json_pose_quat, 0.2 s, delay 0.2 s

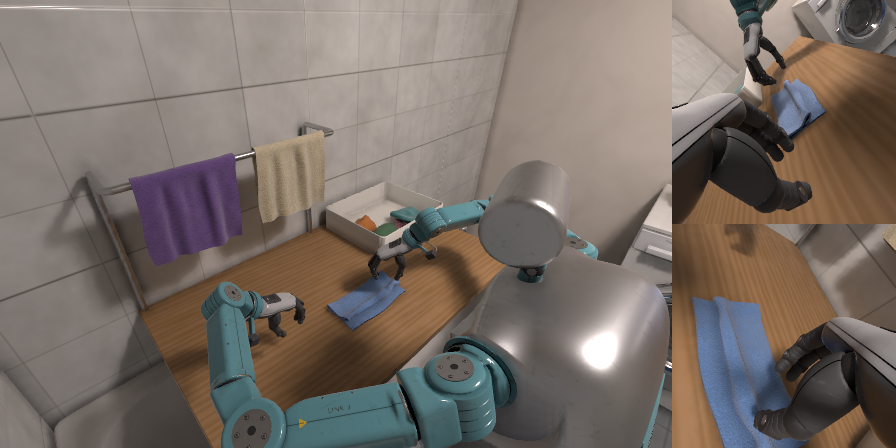R 505 -78 87, 2 2 -100, 77 64 3, 46, tips 15 16 124, 21 77 125, 4 78 125. L 530 267 103, 1 -23 -97, -3 97 -23, 36, tips 15 -21 124, 21 -72 125, 4 -72 125. Base. Camera 4 574 762, 64 -57 -51, -67 -74 -1
{"right": {"position": [0.505, -0.078, 0.087], "rotation": [0.007, 0.423, 0.906, 0.013], "gripper": 0.046, "thumb": [0.015, 0.016, 0.124], "index": [0.021, 0.077, 0.125], "middle": [0.004, 0.078, 0.125]}, "left": {"position": [0.530, 0.267, 0.103], "rotation": [0.003, -0.014, 0.993, -0.114], "gripper": 0.036, "thumb": [0.015, -0.021, 0.124], "index": [0.021, -0.072, 0.125], "middle": [0.004, -0.072, 0.125]}, "base": [0.000, 0.000, 0.000]}

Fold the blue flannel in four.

{"right": {"position": [0.503, -0.054, 0.080], "rotation": [0.007, 0.542, 0.840, 0.011]}, "left": {"gripper": 0.037, "thumb": [0.015, -0.020, 0.124], "index": [0.021, -0.073, 0.125]}}
